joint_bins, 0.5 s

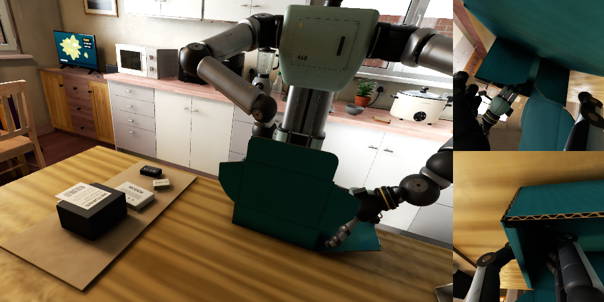R joints 71 26 -104 102 -70 -39 74, 489 -116 854, 30 -8 -95, 2 100 -8, 3, tips 0 -12 142, 23 9 143, 0 9 144, -23 9 144. L joints 77 50 -123 94 -9 26 -22, 493 115 893, 4 -80 -61, 95 22 -23, 126, tips 0 92 134, 23 -96 133, 0 -89 138, -23 -87 138. Torso joints 842. Base. Camera 1094 13 1313, -86 -29 -43, -36 93 9

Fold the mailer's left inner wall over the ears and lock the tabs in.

128 128 128 128 128 128 128 0 128 128 128 128 128 128 128 128 128 128 128 128 135 139 127 132 122 135 125 255 128 130 128 128 130 128 128 125 125 128 124 125 129 128 128 128
